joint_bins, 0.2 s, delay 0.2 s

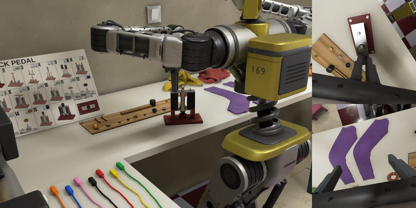R joints 100 78 -78 132 -73 105 -124, 299 -291 1052, 0 0 -100, 0 100 0, 110. L joints 96 33 -94 125 93 -87 128, 321 82 963, 0 0 -100, -59 81 0, 9. Torso joints 410. Base. Camera -619 805 1347, 78 -52 -36, -57 -82 -3

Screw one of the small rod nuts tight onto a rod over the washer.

128 128 128 128 128 128 128 255 126 128 129 128 127 127 40 0 128 128 128 128
